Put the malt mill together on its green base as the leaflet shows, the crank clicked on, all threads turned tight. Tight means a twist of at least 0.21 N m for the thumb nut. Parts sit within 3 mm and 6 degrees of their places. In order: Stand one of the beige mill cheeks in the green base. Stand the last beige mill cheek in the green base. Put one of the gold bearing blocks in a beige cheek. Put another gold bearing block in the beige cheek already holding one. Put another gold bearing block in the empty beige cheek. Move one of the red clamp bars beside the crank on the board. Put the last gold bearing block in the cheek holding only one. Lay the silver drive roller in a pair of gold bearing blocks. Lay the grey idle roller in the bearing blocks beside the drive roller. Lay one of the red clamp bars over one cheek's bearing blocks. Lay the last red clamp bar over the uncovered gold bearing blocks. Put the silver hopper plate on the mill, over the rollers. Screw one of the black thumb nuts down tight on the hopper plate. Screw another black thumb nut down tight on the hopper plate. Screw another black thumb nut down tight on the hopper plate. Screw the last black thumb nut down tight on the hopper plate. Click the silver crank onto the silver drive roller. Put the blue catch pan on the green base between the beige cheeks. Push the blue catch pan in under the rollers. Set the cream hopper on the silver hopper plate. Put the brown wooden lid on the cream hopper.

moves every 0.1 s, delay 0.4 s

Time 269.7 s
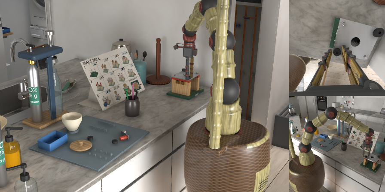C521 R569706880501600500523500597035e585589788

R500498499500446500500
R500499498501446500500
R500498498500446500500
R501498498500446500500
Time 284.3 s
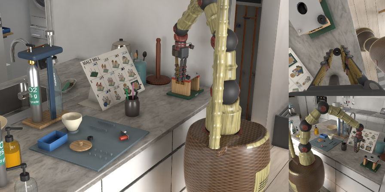C521 R556699859499600499564499423026e581578770

R532499548502481500500
R527499541502484500500
R522499533501488500500
R517501525501492499500
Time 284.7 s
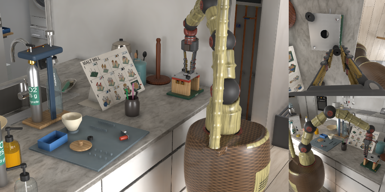C521 R570698880500600499587499451026e586586785

R511505516501495499500
R506507507
R502504502501499500500
hold
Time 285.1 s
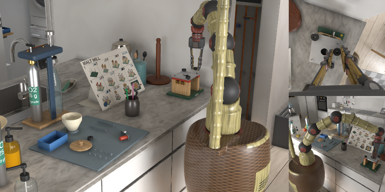C521 R583698900500600499597500474026e590596799

hold
hold
hold
R500498498
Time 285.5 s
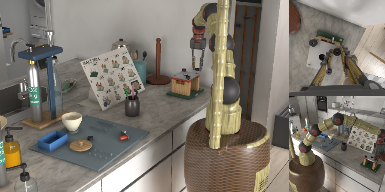C521 R585701904501600500598499478026e591600803

R500498497
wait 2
R500498498
hold
R500499498
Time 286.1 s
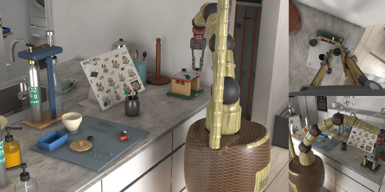C521 R585701903501600500597499478026e591600803

R500501498
R500503498
R500503498
R500503498
R500503498
R500504498
